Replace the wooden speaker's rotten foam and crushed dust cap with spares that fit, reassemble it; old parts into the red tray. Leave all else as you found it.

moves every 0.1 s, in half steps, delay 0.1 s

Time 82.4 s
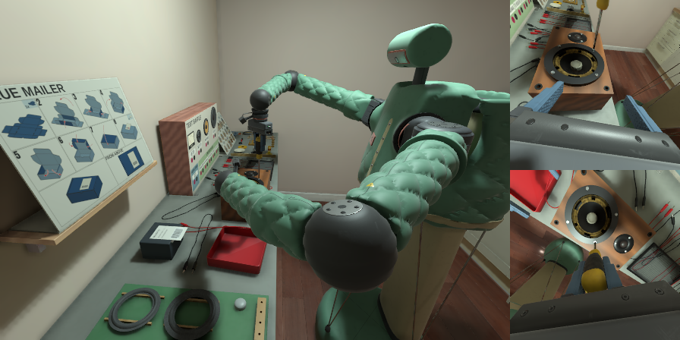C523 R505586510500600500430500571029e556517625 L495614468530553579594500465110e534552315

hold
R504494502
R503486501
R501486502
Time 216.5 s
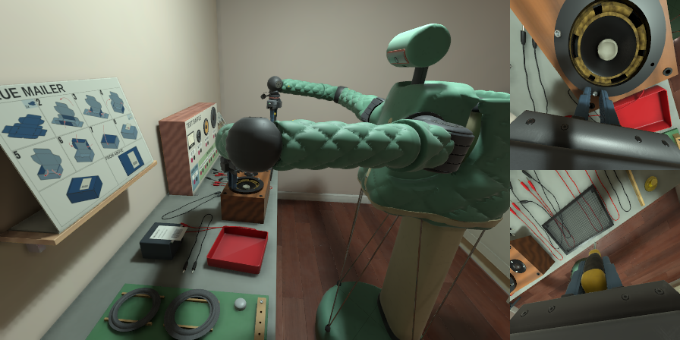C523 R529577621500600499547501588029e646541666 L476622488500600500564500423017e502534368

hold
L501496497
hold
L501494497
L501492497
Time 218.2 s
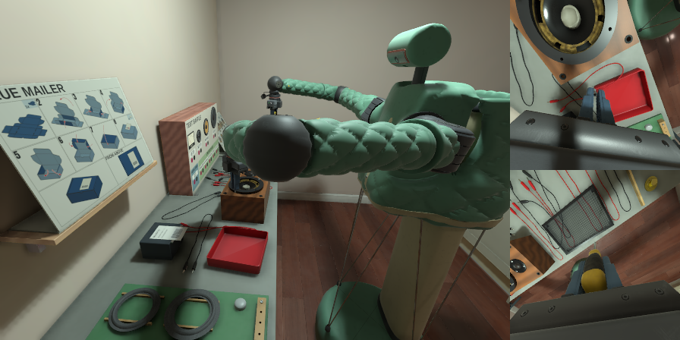C523 R529577620500600499547501588029e646540666 L481613464500600500564500423007e511530347

L527510396e552514418
L527512396e556516418
L525516397e557516424
L524522395
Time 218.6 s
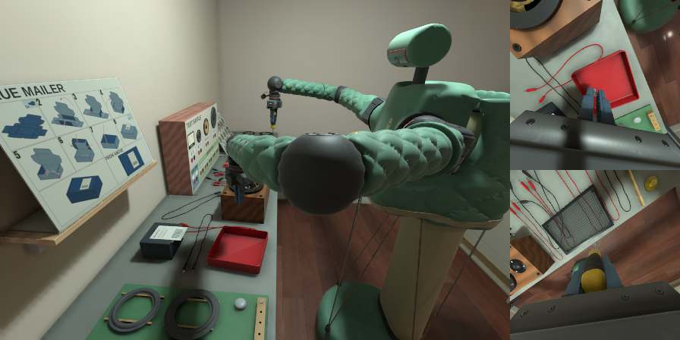C523 R529577621500600499547501588029e646540666 L487616439500600500564500423007e528532322

L526524394
L525522397
L525524397e572520434
L525524397e574516440
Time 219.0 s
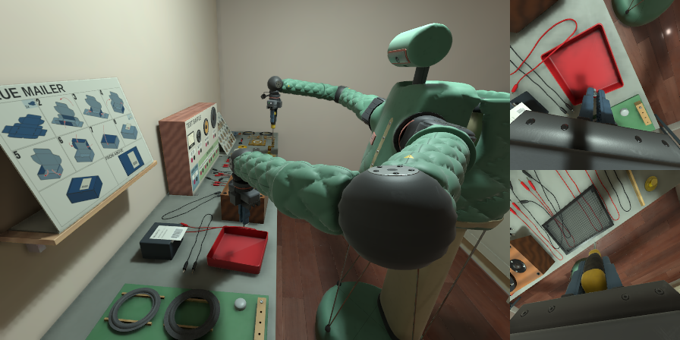C523 R529577620500600499547501588029e646541666 L492621419500600500564500423007e541537308

L526524394
L526524394
L526524394
L525524397
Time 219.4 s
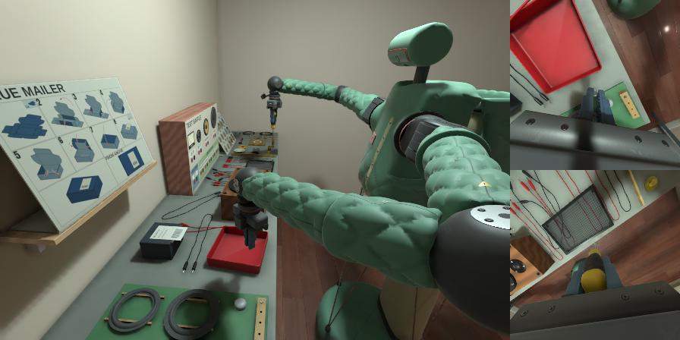C523 R529577621500600499547501588029e646540666 L498628393500600500564500423007e566543290

L525526397
L525528397
L524532400
L519546422
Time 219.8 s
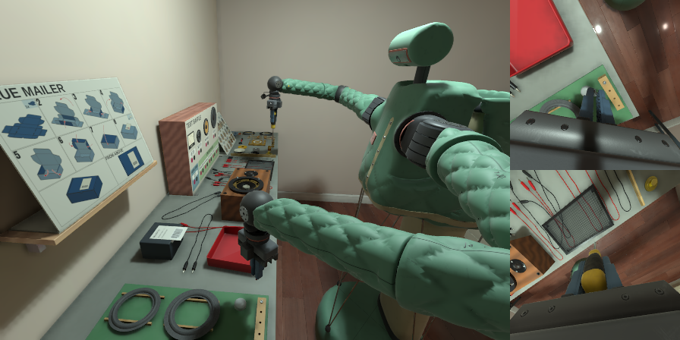C523 R529577620500600499547501588029e646540666 L503635370500600500564500423007e588549281

L512558446
L508552470
L505536488
L502516496
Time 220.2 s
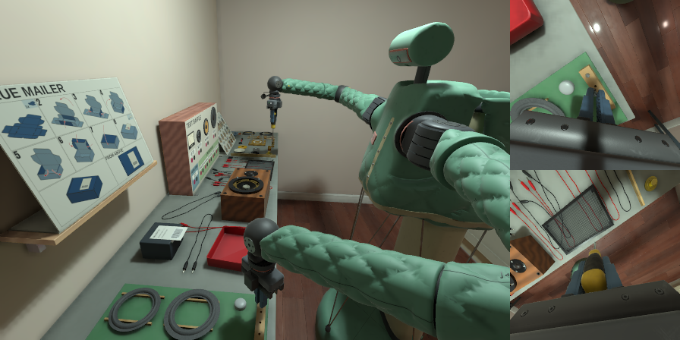C523 R529577620500600499547501588029e646540666 L504646363500600500564500423007e592551280

hold
hold
hold
hold
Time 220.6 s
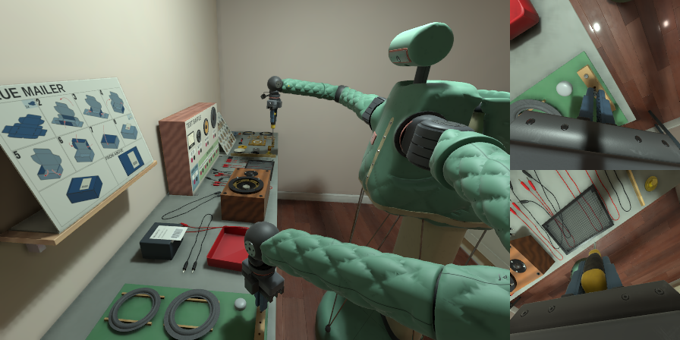C523 R529577620500600499547501588029e646540666 L505646362500600500564500423007e592551280

hold
L501500502
hold
hold
hold
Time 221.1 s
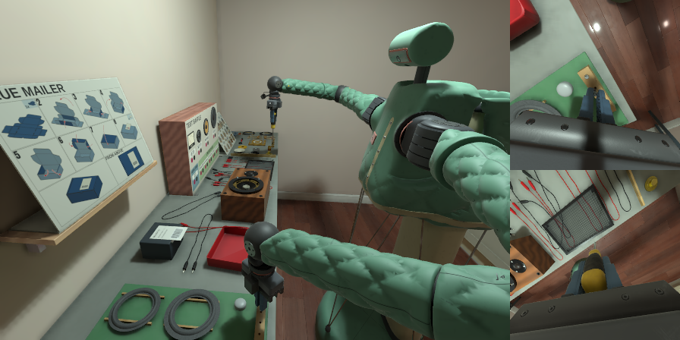C523 R529577620500600499547501588029e646540666 L505647363500600500564500423007e591551280

hold
L503502501
L503506501
L502508499
L502508499
L502508499
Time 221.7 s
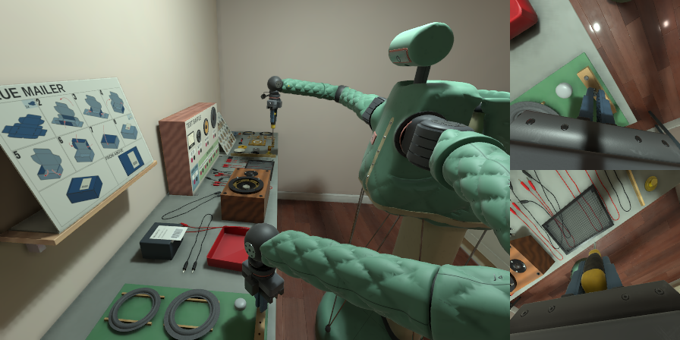C523 R529577620500600499547501588029e646540666 L505648363500600500564500423007e591551280

L502508499
L502508499
L503508501
hold
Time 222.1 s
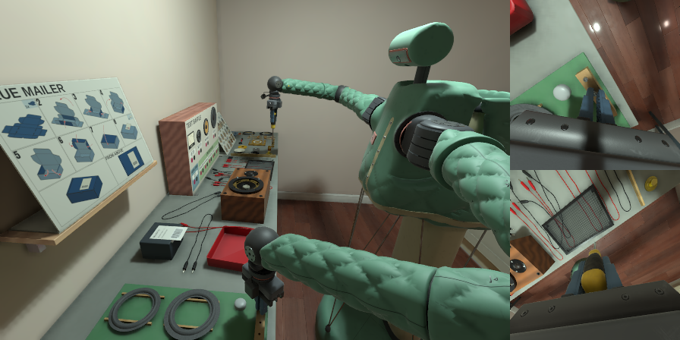C523 R529577620500600499547501588029e646540666 L505651363500600500564500423007e590551281

L500500500500500500510
hold
L502498499
hold
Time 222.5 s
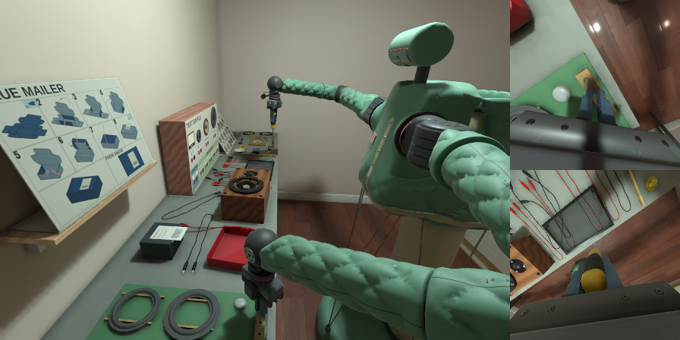C523 R529577620500600499547501588029e646540666 L505651363500600500564500423017e590551281

hold
hold
L503484501
L501468502
L500446507
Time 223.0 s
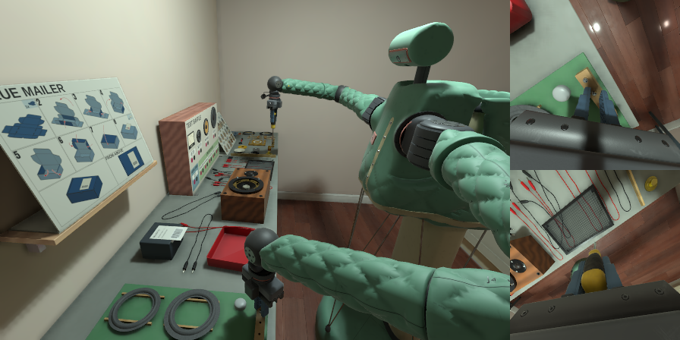C523 R529577620500600499547501588029e646540666 L505649363500600500564500423017e591551280

L500430519
Re489496497 L493438551e457482514
L487456584e419476527
L481462605e395474539
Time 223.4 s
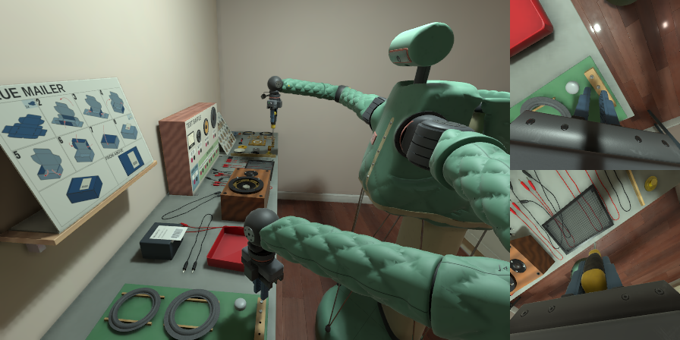C523 R529577620500600499547501588029e646540666 L504638368500600500564500423017e589549281

L485470604e399478541
L487470603e397476549
L487470600
L486470599
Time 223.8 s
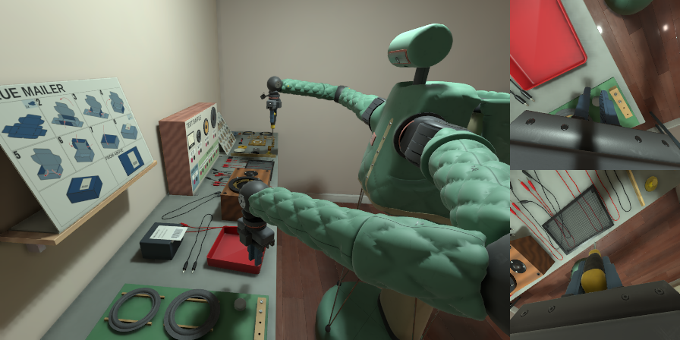C523 R529577620500600499547501588029e646540665 L500631391500600499564499423017e568544290

L485472600
L484472602e399476574
L485472600e407472574
L485470600e411476578
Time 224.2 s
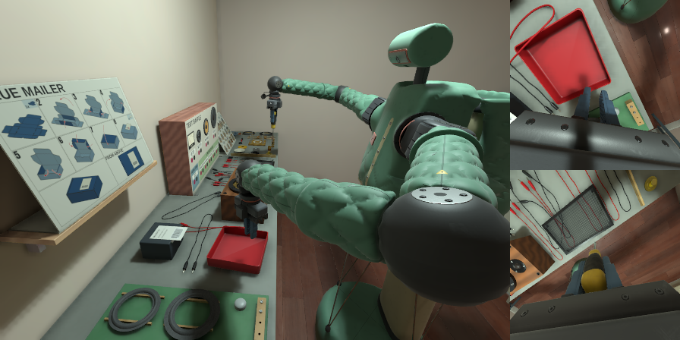C523 R529577621500600499547501588029e646540665 L496625416500600499564499423017e543538306

L485470600e415482580
L486470601e419482583
L485472600e424482587
L486476601e424486596
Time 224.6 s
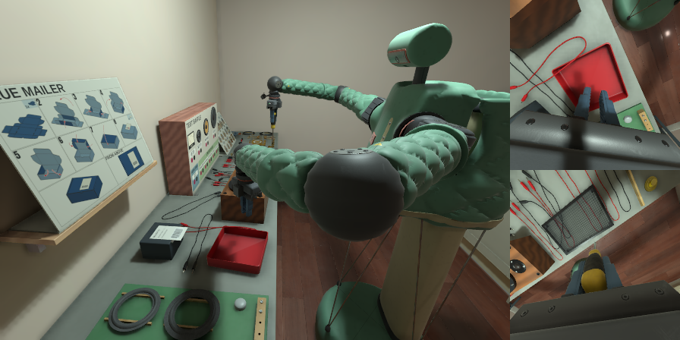C523 R529577621500600499547501588029e646540665 L493619436500600500564499423017e530534319

L484480602e428492598
L483488601e434496597
L484494602e437500602
L484496602e443502604
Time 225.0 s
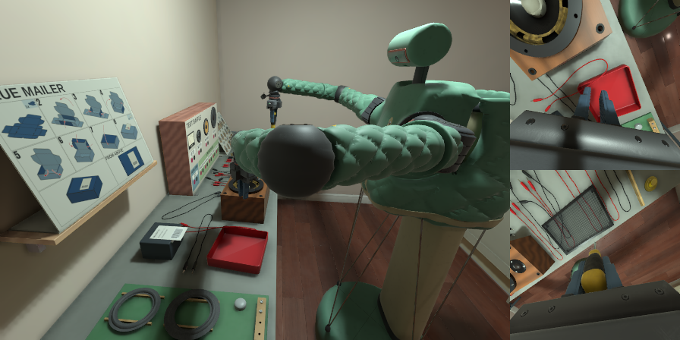C523 R529577621500600499547501588029e646540665 L489616459500600499564499423017e516531339

L486498601e448502608
L484500602
L483500605
L484500602
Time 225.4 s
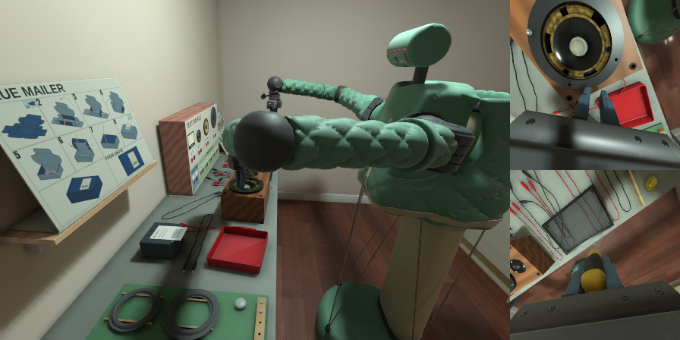C523 R529577621500600499547501588029e646540665 L485616482500600499564499423017e505530361

L486500601e467510613
L488500593
L488498582
L491498559
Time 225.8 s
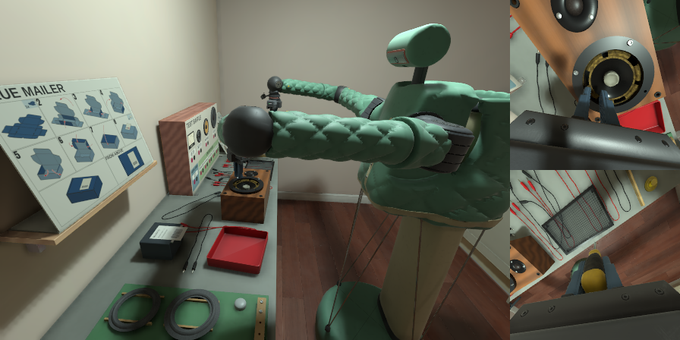C523 R529577621500600499547501588029e646540665 L481617507501600499564499423017e497532387

L495498535
L498498513
hold
hold
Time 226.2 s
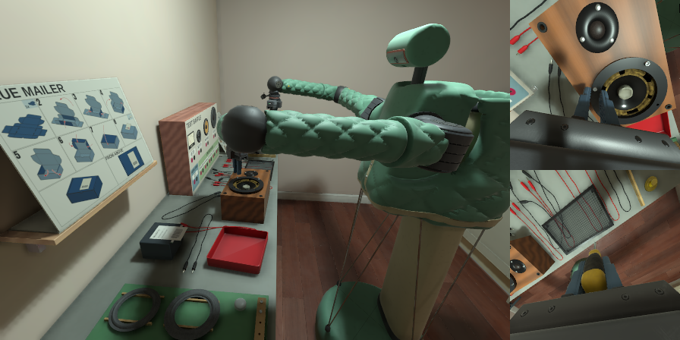C523 R529577621500600499547501588029e646540665 L479617514500600500564500423017e496533392

hold
hold
hold
L502496496
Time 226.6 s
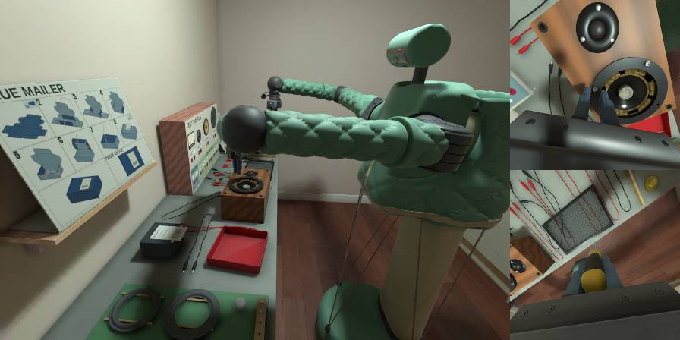C523 R529577621500600499547501588029e646540665 L479617514500600500564500423017e496533392

hold
hold
hold
hold
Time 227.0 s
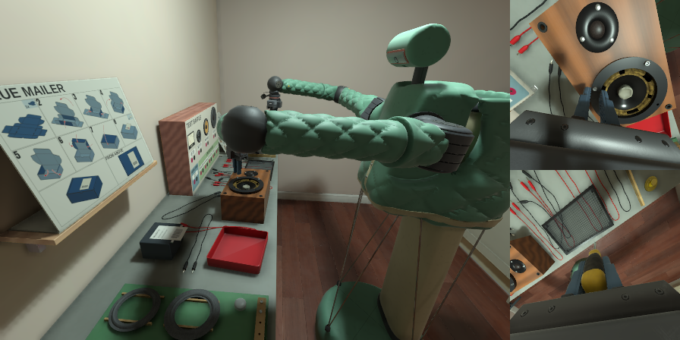C523 R529577621500600499547501588029e646540666 L480617514500600500564500423017e496533391

L502506496
L502516496
L503520498
L502518499
